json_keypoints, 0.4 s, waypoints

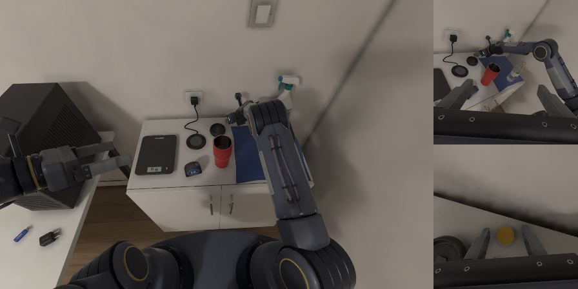R 749 -122 22, 57 23 -79, 37 -93 0, 54. L 293 210 400, 54 -75 -38, -62 -66 43, 110. Camera 46 -3 746, 60 -3 -80, -5 -100 0
{"right": {"points": [681.1, -149.2, 116.5, 735.6, -87.4, 21.9, 763.2, -155.7, 21.8]}, "left": {"points": [227.8, 300.1, 445.0, 252.8, 167.1, 427.3, 333.1, 253.0, 372.0]}}

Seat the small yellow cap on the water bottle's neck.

{"right": {"points": [681.1, -149.5, 114.7, 743.0, -106.1, 20.0, 755.6, -137.3, 19.9]}, "left": {"points": [227.6, 300.1, 444.9, 252.6, 167.1, 427.2, 333.0, 253.1, 372.0]}}
